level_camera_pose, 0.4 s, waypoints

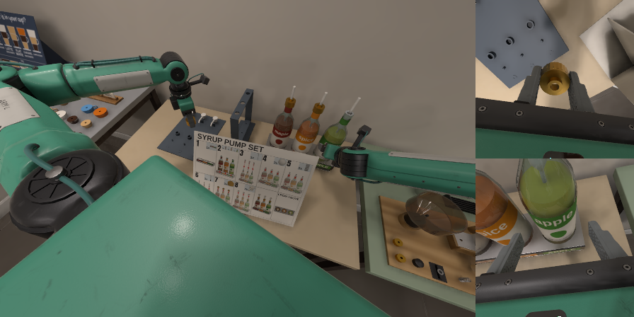R 376 522 415, 25 63 73, 95 0 -32, 90. L -188 466 515, 1 100 0, 40 0 -92, 36. Base. Head 35 54. Camera 692, 0 82 58, 100 0 0
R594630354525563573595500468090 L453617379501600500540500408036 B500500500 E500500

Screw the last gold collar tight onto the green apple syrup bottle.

L482601377501600500579499439026
